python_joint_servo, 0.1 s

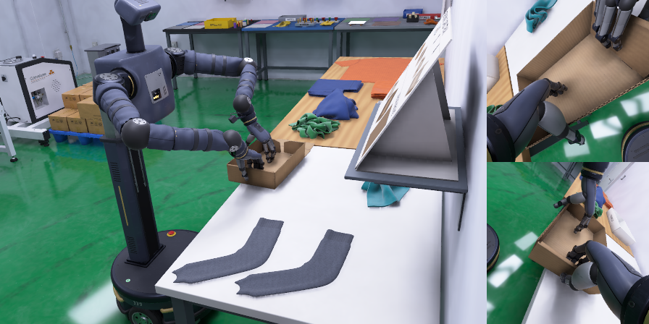R joints 76 42 -97 89 -69 43 127, 524 -101 837, 2 6 -100, 10 99 6, 24, tips 15 36 124, 21 75 125, 5 75 125, -13 73 121, -28 70 109. L joints 76 36 -99 109 49 -71 77, 487 91 830, -21 2 -98, -97 11 21, 96, tips 15 12 123, 21 -106 124, 4 -106 126, -12 -107 121, -28 -105 102. Torso joints 682. Base. Camera 1114 -1431 1575, -37 82 -42, 92 38 -8
right.servo_j([1.319, 0.730, -1.690, 1.555, -1.200, 0.752, 2.222])
right.gripper.move(0.024)
right.move_thumb(0.015, 0.036, 0.124)
right.move_index(0.021, 0.075, 0.125)
right.move_middle(0.005, 0.075, 0.125)
right.move_ring(-0.013, 0.073, 0.121)
right.move_little(-0.028, 0.070, 0.109)
left.servo_j([1.328, 0.623, -1.728, 1.909, 0.854, -1.236, 1.340])
left.gripper.move(0.096)
left.move_thumb(0.015, 0.012, 0.123)
left.move_index(0.021, -0.106, 0.124)
left.move_middle(0.004, -0.106, 0.126)
left.move_ring(-0.012, -0.107, 0.121)
left.move_little(-0.028, -0.105, 0.102)
torso.move(0.682)
base.move(0.000, 0.000, 0.000)

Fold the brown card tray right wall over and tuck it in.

right.servo_j([1.315, 0.724, -1.689, 1.541, -1.193, 0.758, 2.218])
right.gripper.move(0.003)
right.move_thumb(0.017, 0.053, 0.117)
right.move_index(0.020, 0.064, 0.123)
right.move_middle(0.004, 0.070, 0.124)
right.move_ring(-0.013, 0.071, 0.121)
right.move_little(-0.028, 0.073, 0.109)
left.servo_j([1.318, 0.618, -1.733, 1.878, 0.896, -1.226, 1.312])
left.move_index(0.021, -0.105, 0.124)
left.move_middle(0.003, -0.109, 0.126)
